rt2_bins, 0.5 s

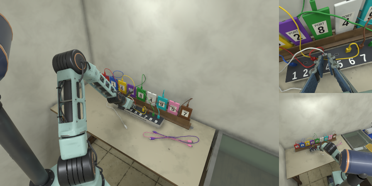R 559 285 70, 64 15 -75, 22 -98 -1, 15. Base. Camera -33 -328 865, 57 53 -62, 70 -71 3

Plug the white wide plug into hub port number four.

0 127 128 128 128 128 128 209 128 128 128
